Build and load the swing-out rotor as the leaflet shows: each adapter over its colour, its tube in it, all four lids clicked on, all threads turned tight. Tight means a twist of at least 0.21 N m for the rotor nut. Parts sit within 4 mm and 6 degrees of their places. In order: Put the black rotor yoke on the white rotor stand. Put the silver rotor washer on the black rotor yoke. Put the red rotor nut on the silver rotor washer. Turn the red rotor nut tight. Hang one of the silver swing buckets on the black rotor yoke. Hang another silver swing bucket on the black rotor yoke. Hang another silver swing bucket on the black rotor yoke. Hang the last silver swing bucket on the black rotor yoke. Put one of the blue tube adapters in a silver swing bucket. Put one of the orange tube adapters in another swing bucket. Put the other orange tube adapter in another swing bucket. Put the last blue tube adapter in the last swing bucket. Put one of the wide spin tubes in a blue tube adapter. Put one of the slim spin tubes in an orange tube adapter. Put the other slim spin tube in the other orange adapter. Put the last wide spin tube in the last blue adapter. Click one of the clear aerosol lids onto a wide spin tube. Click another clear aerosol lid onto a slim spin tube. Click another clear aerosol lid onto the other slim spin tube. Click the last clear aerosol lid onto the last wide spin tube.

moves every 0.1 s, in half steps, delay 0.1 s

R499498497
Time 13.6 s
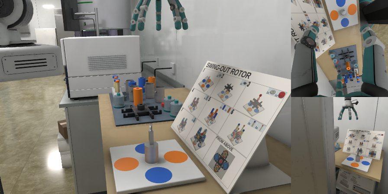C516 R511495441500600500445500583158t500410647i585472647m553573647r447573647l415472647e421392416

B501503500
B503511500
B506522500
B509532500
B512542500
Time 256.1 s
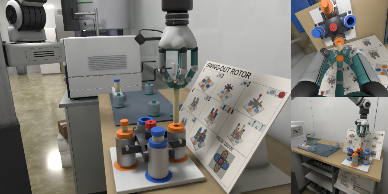C516 R521534404500600501586500550016t500485646i516495646m510514647r491514647l485495646e443425453

R497498501
hold
hold
Rt500515491m488483488r510482488l516506490
R497498503
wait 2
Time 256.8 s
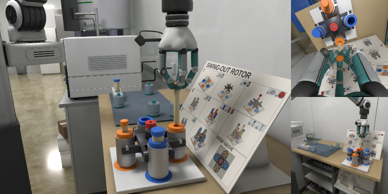C516 R521534404500600501587500550016t500485646i516495646m510514647r491514647l485495646e443426452

R497498503
hold
hold
R498502499502500501500
R498508499
R498510499i487506492l516505490
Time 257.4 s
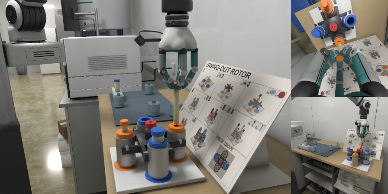C516 R520534405500600501587499550016t500485646i516495646m510514647r491514647l485496646e443426452

R497510501
R497516501
R497526501
R497540501
R497550501
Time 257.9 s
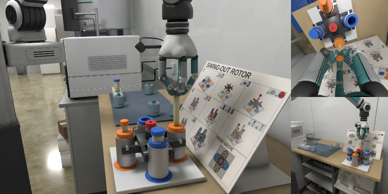C516 R521539404500600501587499550016t500485646i516495646m510514647r491514647l485495646e444429451

R497550501t501516491l516505491
R497548501t500512493i490505495m491487491r508486492l512504493
R497540501t500504498i497502499m497495498r503495498l504501498
R497532501t500499500i501500500m501500500r500501500l499500500
R497524501
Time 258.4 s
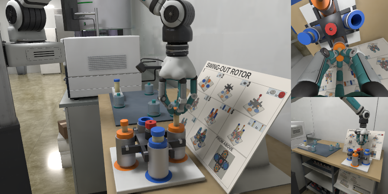C516 R521553404500600502587500550017t500485646i516495647m510514647r491514647l485495647e448435449

R497516501t500499499i501500499m500500499r500500499
R497506501m500501499r499500499l500500499
Rt500497499i503499499m501502499r498502499l497499499
R497498501t500493500i506498499m504505499r496505499l493498499
Ri505498501m503505500r496504500l494498500
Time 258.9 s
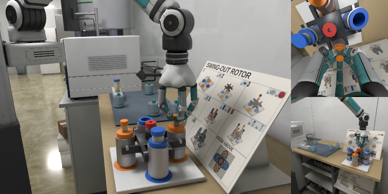C516 R520557404500600501587499550022t500483646i518495646m512516647r489516647l483495646e449437449

Rt500498501i501499501m501501500r499501500l498499501
R497484501t500497501i503499501m501502501r498502501l497499501
R496464505t500494500i505498500m503504500r497504500l495498500
R489452526t500493500i506498500m504505500r496505500l494498500
R477454555m503504500l495498500
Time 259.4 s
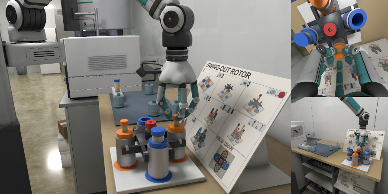C516 R520554405500600501587499550034t500475647i524492647m515520647r486520647l477493647e448435449

R467464579
R464478593
R462490597
R461496599
R461500599
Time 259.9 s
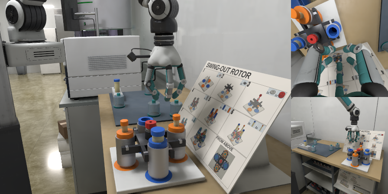C516 R513546426500600501587499550044t500470647i528491647m518524647r483524647l472491647e441420461

R461500599
R461500599
R461500599
R459500598
R460500596
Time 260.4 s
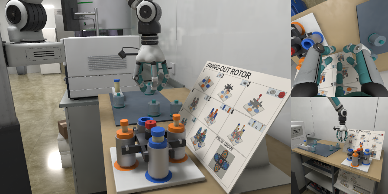C516 R503547453500600501587500550044t500470647i528491647m518524647r483524647l472491647e436410473

R462502597
R461502599
R461500599
R462500597
R462502597
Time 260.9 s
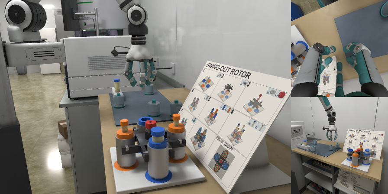C516 R493547480500600501587500550044t500470647i528491647m518524647r483524647l472491647e430405486

R460502596
R460502596
R462500597500500500500
R462500597
R462502597
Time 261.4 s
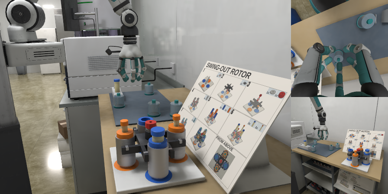C516 R483548508500600500587500550044t500470647i528491647m518524647r483524647l472491647e425402497

R463502595
R463500595
R462500597
R462502597
R463502595
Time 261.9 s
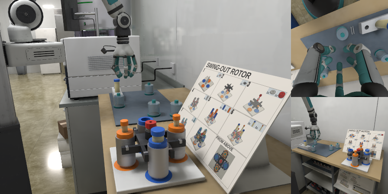C516 R472549535500600500587500550044t500470647i528491647m518524647r483524647l472491647e421402509

R465502596
R465502596
R465504596
R465508589
R469514580
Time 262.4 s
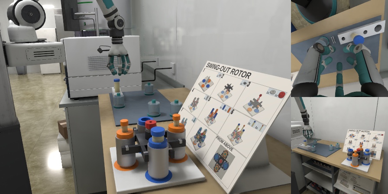C516 R463550562500600500587500550044t500470647i528491647m518524647r483524647l472491647e418405522

R475518559
R484522539
R492516518
R498506504
hold
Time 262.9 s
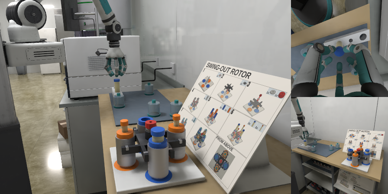C516 R457555577500600500587500550044t500470647i528491647m518524647r483524647l472491647e418410531

R499498497
hold
hold
hold
R502498494
hold
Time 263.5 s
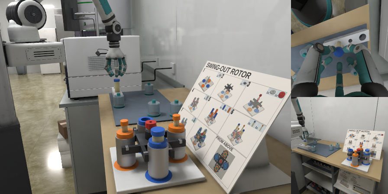C516 R457555577500600501587500550044t500470647i528491647m518524647r483524647l472491647e418410531

R500498496
hold
hold
R500518496
R500534496t500502500i498500500m499499500r501498500l502501500
R499536497498500499500t500505500i495501500m497496500r503496500l505502500
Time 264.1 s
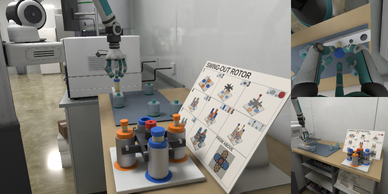C516 R457558577500600500587500550044t500470647i528491647m518524647r483524647l472491647e419411532

R499526497t500505500r503496500
R499514497500500500500t500505500i495502500m497496500r503496500l505502500
Rt500505500i495502500m497496500r503496500l505502500
Rt500505500i495502500m497496500r503496500l505501500
Rt500501499i498501499m499498499r501498499l502500499
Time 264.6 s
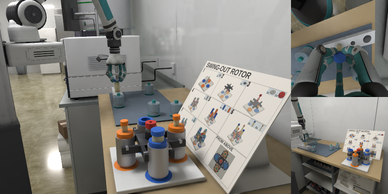C516 R457563577500600500587500550032t500477647i523493647m514520647r486520647l477493647e422414535

Rt500505496i491503495m495493495r506492495l509503495
Rt500510494i485505491m491487491r510487491l515505491
R499494497t500513493i482506489m489485490r511484489l518506489
R499476497i482506490r511485490l518506490
R499452497l517506491
R500426496t500512495
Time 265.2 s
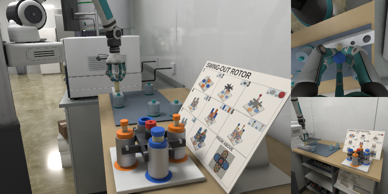C516 R457561577500600500587500550029t500478646i521493646m513519646r487518646l479493646e421413534

R502410490
R509418463
R518434432
R524454410
R526472400
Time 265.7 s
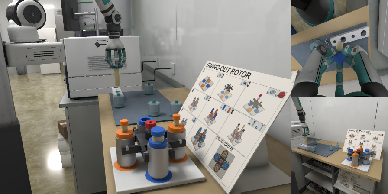C516 R460540567500600500586500550029t500478646i521493646m513519646r487518646l479493646e411400517

R528486397
R528490395
R527492394
R527492394
R527492394
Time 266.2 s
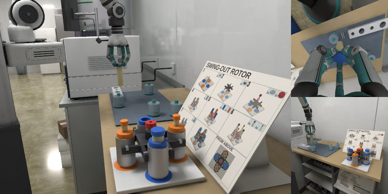C516 R466537541500600500587500550029t500478646i521493646m513519646r487518646l479493646e410397506

R527494394
R528494395
R528494395
R527494392
R527492392t500512494i483507491m490486492r509485491l517505491
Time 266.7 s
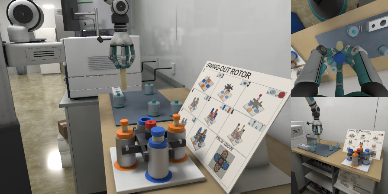C516 R474535513500600501587500550029t500478646i521493646m513519646r487518646l479493646e409395496

R528492395
R528494395
R528494395
R528494395
R528492395
